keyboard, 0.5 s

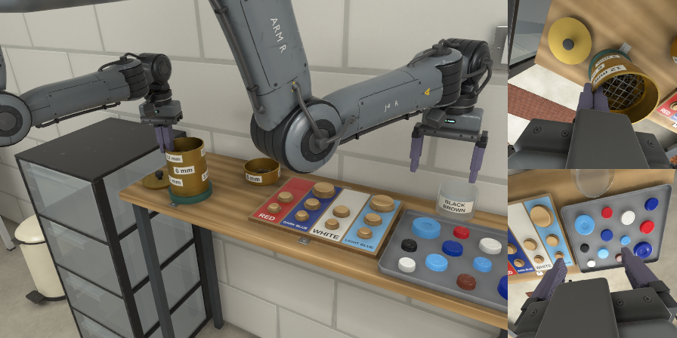R 346 368 688, 0 100 0, 85 0 -53, 94. L -255 405 964, 0 100 0, 98 0 -21, 6. Base. Camera 541, -3 45 89, 100 6 0

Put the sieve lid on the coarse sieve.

L> r17 w1 z11
